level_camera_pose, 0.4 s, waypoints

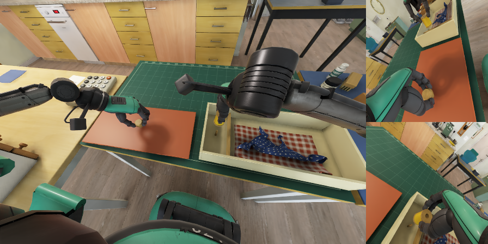R 95 299 224, -1 100 0, 22 0 98, 26, tips 16 26 124, 23 67 125, 6 67 125, -10 43 56, -22 41 51. L -197 378 254, -1 100 0, -93 -1 -37, 22, tips 15 -30 124, 24 -64 125, 6 -70 125, -10 -43 56, -22 -42 51. Base. Camera 422, -6 83 56, 100 7 0
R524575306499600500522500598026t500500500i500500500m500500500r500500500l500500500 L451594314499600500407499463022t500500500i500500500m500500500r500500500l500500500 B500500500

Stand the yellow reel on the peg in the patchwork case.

R523580303499600501522500598010t501513497i499495499m500492497 L451594314499600500407499463008t501483495i499507498m500510497l501501501 B501501500
